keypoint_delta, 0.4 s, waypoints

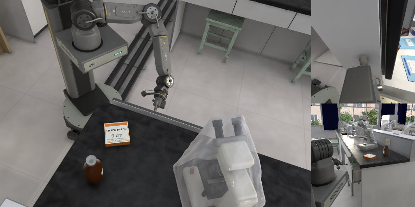R 83 1007 719, -28 34 -90, -11 -94 -33, 40. Camera 1094, 7 78 62, 100 -9 0

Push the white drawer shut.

R480500441
